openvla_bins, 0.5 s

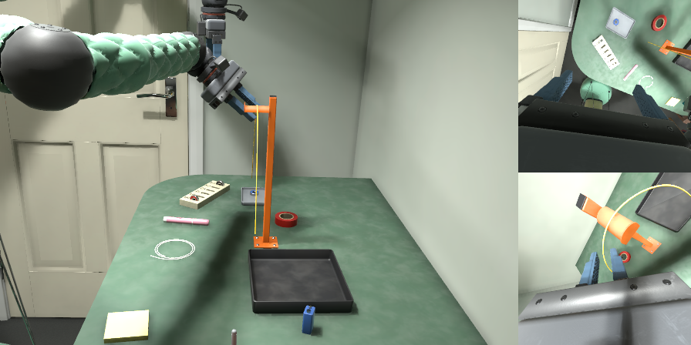R -12 -145 1189, 73 65 20, -50 72 -49, 22. L -128 -305 1393, -4 94 35, 24 35 -91, 110. Camera 597, 4 -94 -34

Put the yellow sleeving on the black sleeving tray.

129 129 128 128 128 128 0 127 128 128 128 128 128 255
